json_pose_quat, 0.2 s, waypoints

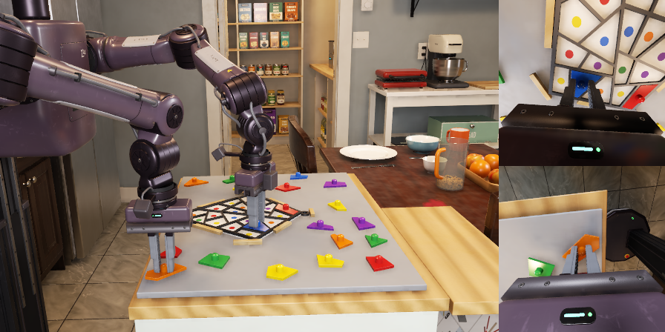R 341 -266 30, 0 0 -100, -100 1 0, 13. L 516 -76 36, 0 0 -100, 47 88 0, 21. Base. Camera 497 -1047 443, 1 96 -28, 100 -1 -2
{"right": {"position": [0.341, -0.266, 0.030], "rotation": [0.000, -0.704, 0.710, 0.000], "gripper": 0.013}, "left": {"position": [0.516, -0.076, 0.036], "rotation": [0.002, -0.242, -0.970, 0.000], "gripper": 0.021}, "base": [0.000, 0.000, 0.000]}

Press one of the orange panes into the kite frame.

{"right": {"position": [0.340, -0.266, 0.032], "gripper": 0.000}, "left": {"position": [0.516, -0.076, 0.038]}}
